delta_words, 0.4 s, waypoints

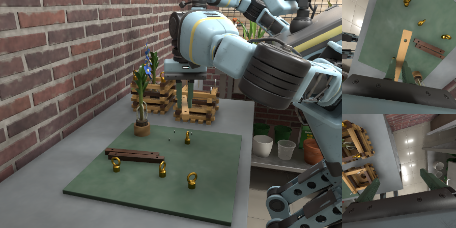R 125 146 1373, 0 100 0, 29 0 96, 110. L 38 266 761, 0 100 -1, -100 0 0, 17. Base. Camera 433, 0 36 93, 100 0 0

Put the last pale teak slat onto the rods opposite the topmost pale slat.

R right 0 L right 14 up 24 away 112 cw 33 close 17 B500500500
